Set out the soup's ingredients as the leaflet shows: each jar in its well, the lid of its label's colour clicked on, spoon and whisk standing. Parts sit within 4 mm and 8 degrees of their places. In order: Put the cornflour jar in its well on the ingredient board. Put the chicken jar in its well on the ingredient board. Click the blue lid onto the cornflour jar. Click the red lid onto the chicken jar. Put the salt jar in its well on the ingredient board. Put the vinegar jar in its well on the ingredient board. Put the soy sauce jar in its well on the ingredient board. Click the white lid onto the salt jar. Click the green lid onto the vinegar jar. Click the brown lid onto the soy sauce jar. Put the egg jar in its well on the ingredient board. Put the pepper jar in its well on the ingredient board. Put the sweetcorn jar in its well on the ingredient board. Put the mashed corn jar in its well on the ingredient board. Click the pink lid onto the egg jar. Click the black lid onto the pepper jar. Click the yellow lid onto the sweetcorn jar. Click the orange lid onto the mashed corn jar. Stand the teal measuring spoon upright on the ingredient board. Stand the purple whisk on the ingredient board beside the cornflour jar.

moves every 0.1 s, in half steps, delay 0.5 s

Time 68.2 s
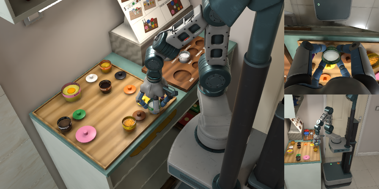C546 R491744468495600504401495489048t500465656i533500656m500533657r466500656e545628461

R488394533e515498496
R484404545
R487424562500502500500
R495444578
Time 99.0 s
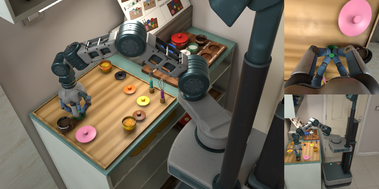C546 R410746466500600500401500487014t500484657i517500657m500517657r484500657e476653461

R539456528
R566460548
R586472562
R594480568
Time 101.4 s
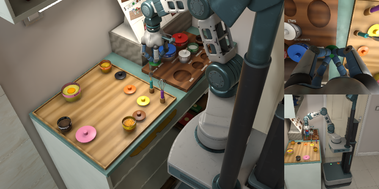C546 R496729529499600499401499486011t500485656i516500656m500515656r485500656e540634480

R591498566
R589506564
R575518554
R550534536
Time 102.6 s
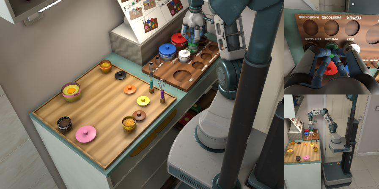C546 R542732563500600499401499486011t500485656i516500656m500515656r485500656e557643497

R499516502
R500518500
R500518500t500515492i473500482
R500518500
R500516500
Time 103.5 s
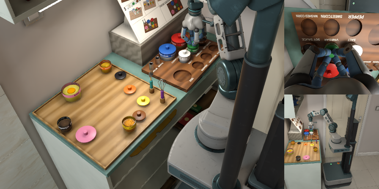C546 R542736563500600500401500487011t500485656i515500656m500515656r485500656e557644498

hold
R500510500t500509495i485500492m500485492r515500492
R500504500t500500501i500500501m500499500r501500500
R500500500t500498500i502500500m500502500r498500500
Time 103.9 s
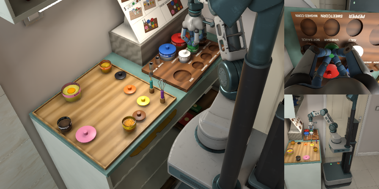C546 R542736563500600500401500487011t500485656i515500656m500515656r485500656e557645498

R498496499t500496500i504500500m500504500r496500500
R497478498t500491500i509500500m500509500r490500500
R493456490t500490500i510500500m500510500r489500500
R475452467t500493501i507500501m500507501r492500501
R455460443
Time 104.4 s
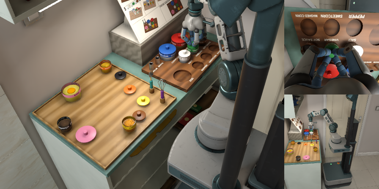C546 R542736563500600500401500487012t500484656i516500656m500515656r485500656e557644498

R440470427
R434474418498498499500
R432478414
R432478414499498502500
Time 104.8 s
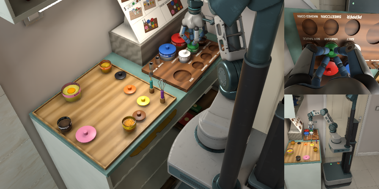C546 R541732562500600500401500487029t500476656i524500657m500524657r476500657e557643496

R432478414499496502500
R433478412
R432478414
R432476414498498499500
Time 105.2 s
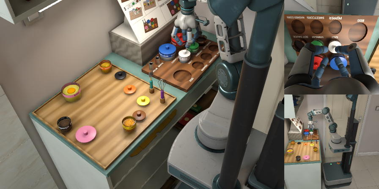C546 R530725548500600500401500486035t500472657i527500657m500527657r472500658e555636484

R432478414497496500500e498494472
R432480414497496500500e499496477
R434482413
R434488410497498500500
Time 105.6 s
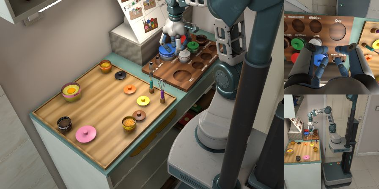C546 R516720529500600501401500484035t500472657i527500657m500527657r472500658e554631472

R434494408497496500500
R439500407
R443512405500498500500
R448522405500498500500
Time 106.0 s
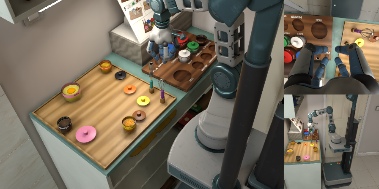C546 R502715511500600500402500482035t500473657i527500657m500527657r472500658e553629465

R454532407499496502500
R461542407
R466558414
R474568427
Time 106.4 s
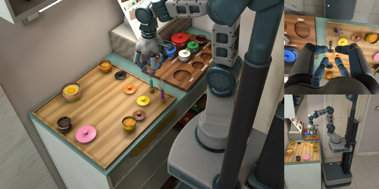C546 R488714492500600500402500481035t500473657i527500657m500527657r472500658e551628462

R482566453
R492554477
R497532493
hold
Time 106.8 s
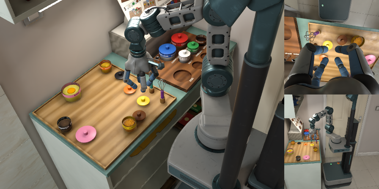C546 R479719474500600500402500479035t500473657i527500657m500527657r472500658e545628461

hold
hold
R502516501
R502534501
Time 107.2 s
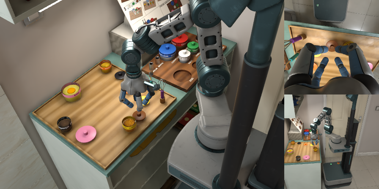C546 R474734461500600500402500479035t500473657i527500657m500527657r472500658e535629461

R500542500
R500538500
R500530500e482510502
R500524500e486508502
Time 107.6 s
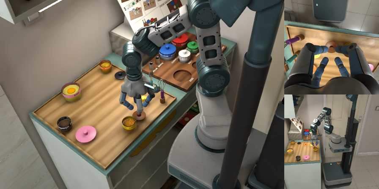C546 R474735461500600500402499479035t500473657i527500657m500527657r472500658e534629461

R500514500e491506499
R500504500e497502500
Re502500501
hold
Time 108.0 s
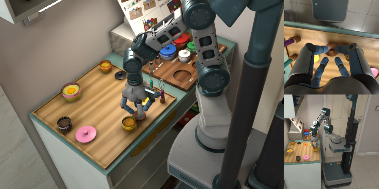C546 R474743461500600500402500479035t500473657i527500657m500527657r472500658e529630461

hold
Rt500511500i488500500m500488500r512500500
hold
Rt500504500i497500499m500497499r503500499
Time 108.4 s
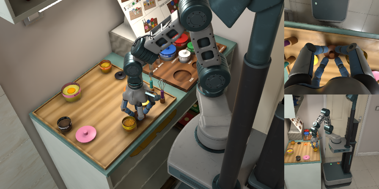C546 R474746461500600500402499479035t500473657i527500657m500527657r472500658e527631461

Rt500507497i488500494m500488494r513500494
Rt500515492i477500487m500477487r524500487
Rt500522487i467500479m500467479r533500479
Rt500524485i464500474m500464474r536500474
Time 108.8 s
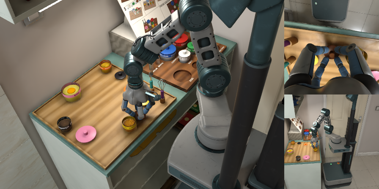C546 R475746461499600500402499479025t500478657i522500658m500522658r477500658e527631461

hold
Rt500523486i465500475m500466475
Rt500522486i466500476m500466476r534500475
R500486500
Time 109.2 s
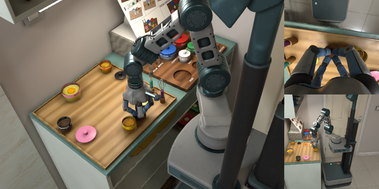C546 R475746461499600500402499479012t500484656i515500656m500515656r485500656e527631461

R500460503
R503432510
R508410520t500521487i467500476m500467476r533500476
R514402535
R520404554
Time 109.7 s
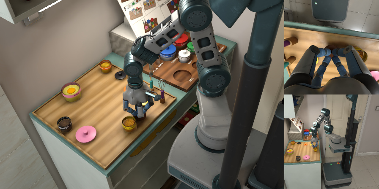C546 R475746461500600500402499479011t500484656i515500656m500514656r485500656e527631461

R527418572
R533434583t500521488i467500477m500468477r533500477
R540452591500502497500
R549466597
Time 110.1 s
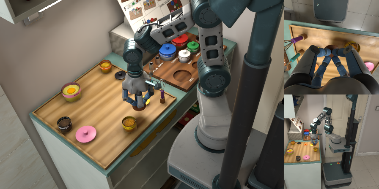C546 R476730464499600500402499479011t500484656i515500656m500514656r485500656e537629461

R555480599501502498500
R560490598t500520488i468500478m500468478
R562500595501504498500e515500516
R565506594m500469478r532500478
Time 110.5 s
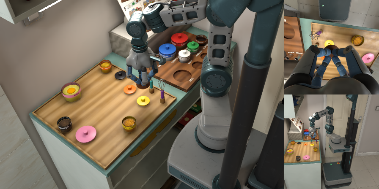C546 R482714479499600499402499479011t500484656i515500656m500514656r485500656e548628461

R569512592
R568516591502502501500i469500478
R567520588502504501500
R570520588
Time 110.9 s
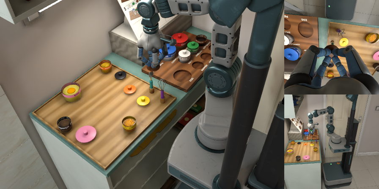C546 R493710499500600499402499480011t500484656i515500656m500514656r485500656e552628461

R569520589503502500500
R569520589503502500500
R569520589503504500500
R569520589
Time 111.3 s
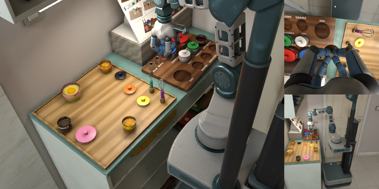C546 R506712516500600498402500481011t500484656i515500656m500514656r485500656e554629467

R567520588501502498500
R567520588501502498500
R567520588
R569520589503502500500t500519489e518544565
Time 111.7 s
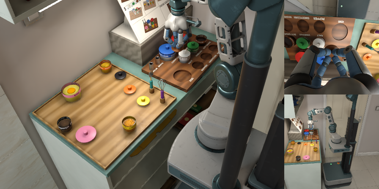C546 R520717535499600499401499483011t500484656i515500656m500514656r485500656e555632475

R567524588
R567528585503502500500
R553534570
R534540549
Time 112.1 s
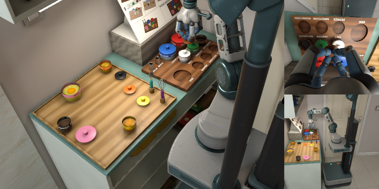C546 R537721556500600498401500485011t500484656i515500656m500514656r485500656e556637488

R516534526
R503518510
hold
hold
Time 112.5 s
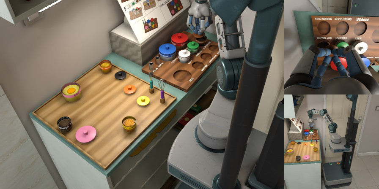C546 R551727574500600499401500486011t500484656i515500656m500514656r485500656e559647502

R500498500500502500500
hold
R497502500
R496508499
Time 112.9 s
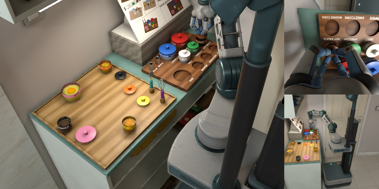C546 R555732579500600499401500486011t500484656i515500656m500514656r485500656e560653509

R496514499
R497518500
R500518500
R500518500
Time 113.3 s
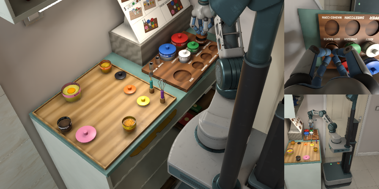C546 R555732579500600499401500487011t500484656i515500656m500514656r485500656e560653508

R500518500
R500522500
R499522502
Rt500520487
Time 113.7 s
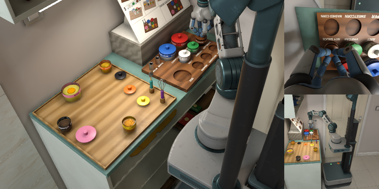C546 R554735579500600499401500487011t500484656i515500656m500514656r485500656e560654509

R499522502
hold
Rt500522487i467500476m500467476r534500476
R499524502t500523486i465500474m500465474r535500474
R499528502
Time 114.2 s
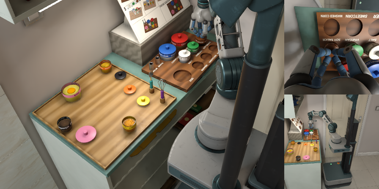C546 R554736579500600500401500487011t500484656i515500656m500514656r485500656e560654509

R499532502
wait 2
R499520502t500512494i481500489m500481489r519500489
R499508502t500501500i500500501m500500501r500500501
R499504502t500498500i502500500m500502500r498500500
R498500499t500496500i504500500m500504500r496500500
R492480494t500489500i511500500m500512500r488500500
R481456486t500473501i527500500m500527500r473500500
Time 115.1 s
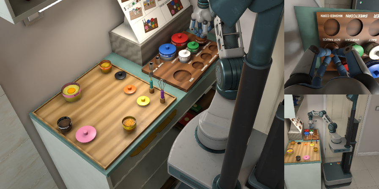C546 R554736579500600500401500487011t500485655i515500655m500514656r485500656e560654509

R456444468t500466501i534500501m500535501r465500501
R435446450t500472501i529500501m500530501r470500501
R420456440e479458448
R415466433t500495500i508500500r492500500e479464448
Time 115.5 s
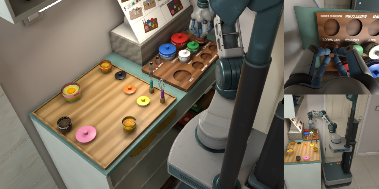C546 R554736579500600499401500487018t500481656i519500656m500518656r482500656e560654509

R416474432499500502500
R412476434i502500500
R410478433
R412478434500500503500
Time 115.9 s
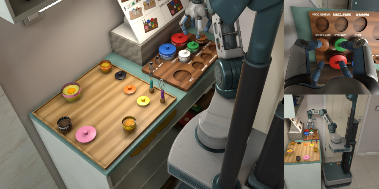C546 R544725571500600500401500487088t500445657i552500658m500552658r447500658e557647503

R413478432
R413480432
R411482436499498502500
R410484437
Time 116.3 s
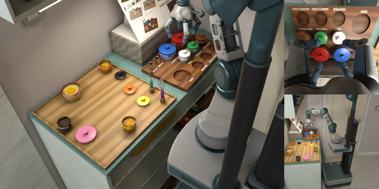C546 R525719557500600501401500487095t500443657i557500657m500557658r443500658e552639492

R407486438
R405490441499500502500
R402496444500500503500e461504492
R403500447
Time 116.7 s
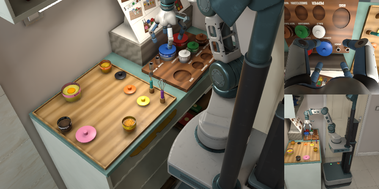C546 R507715543498600501401499487095t500443657i557500658m500557658r443500658e546634483

R403502450
R398506453
R397512458500500503500
R398516461
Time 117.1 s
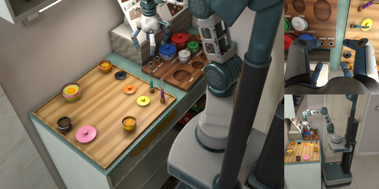C546 R487712530498600501401498487095t500443657i557500658m500557658r443500658e539633478

R397518462
R395520464502500501500
R396522467
R396520467
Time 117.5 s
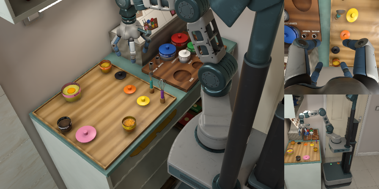C546 R466713519497600502401497487095t500443657i557500658m500557658r443500658e528634477

R396522467502498504500
R394522465e420540491
R397522465
R396522467
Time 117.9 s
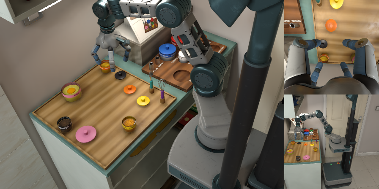C546 R444717511497600502401497487095t500443657i557500658m500557658r443500658e512638477

R396524467
R403528467
R429534476
R456536486
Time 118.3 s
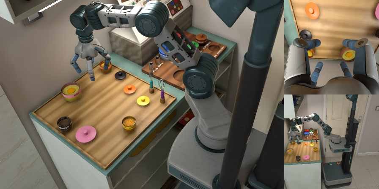C546 R422721504495600503401496486095t500443657i557500658m500557658r443500658e494645476

R481522496
hold
hold
R502500501502500501500
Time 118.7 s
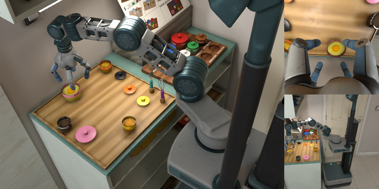C546 R402727497496600503401496486095t500443657i557500658m500557658r443500658e475656472

hold
hold
hold
R500518500
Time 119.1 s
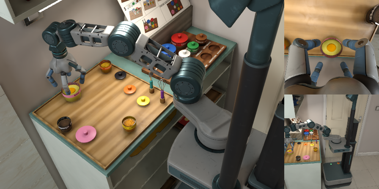C546 R398731496495600503401495486095t500443657i557500658m500557658r443500658e469660471

R500538500
R501548498
R501544498
R500534500
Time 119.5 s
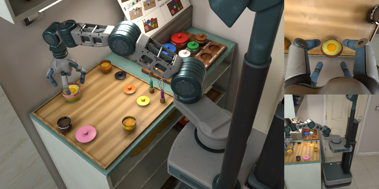C546 R398731496495600504401495486095t500443657i557500658m500557658r443500658e469660471

R500524503
R500514500
hold
R500500500
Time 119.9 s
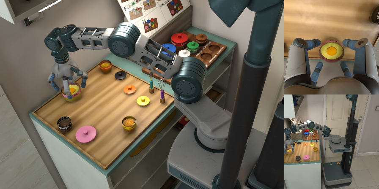C546 R398737496495600504401495486095t500443657i557500658m500557658r443500658e469661471

hold
hold
Rt500511500i489500500m500489500r511500500
Rt500507500i489500499m500489499r511500499
